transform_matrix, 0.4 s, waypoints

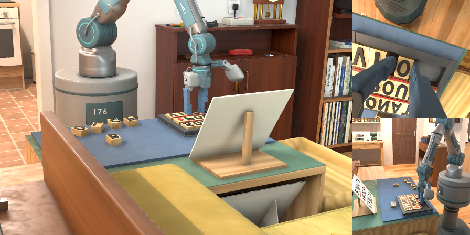R 417 300 37, 0 0 -100, -12 99 0, 37. Base. Camera 2029 -358 515, -91 32 -28, 33 94 2
matrix: -0.993 -0.120 0.001 0.417 -0.120 0.993 -0.002 0.300 -0.001 -0.002 -1.000 0.037; gripper: 0.037
base: 0.000 0.000 0.000

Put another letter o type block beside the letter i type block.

matrix: -0.993 -0.120 0.002 0.418 -0.120 0.993 -0.002 0.290 -0.002 -0.002 -1.000 0.049
